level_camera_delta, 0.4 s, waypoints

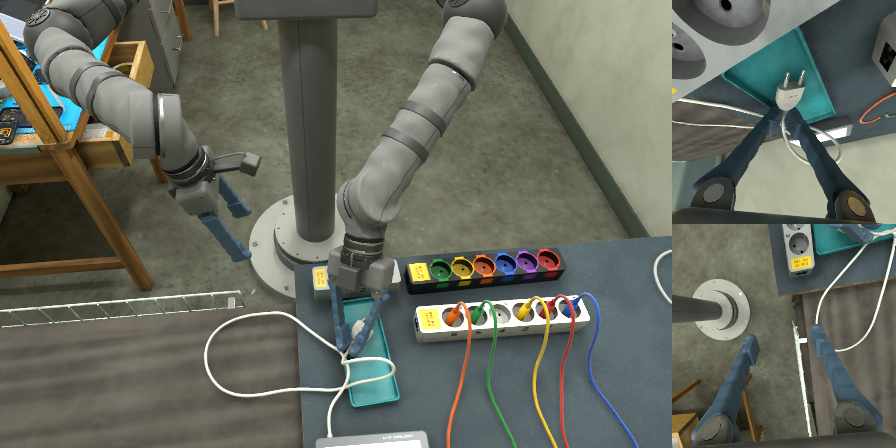R -158 641 476, 28 96 4, 11 1 -99, 78. L 33 742 317, -10 81 -58, 86 -23 -46, 6. Camera 1575, 1 79 61, 100 -1 0

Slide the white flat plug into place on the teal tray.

R500500500 L503487506513475512572
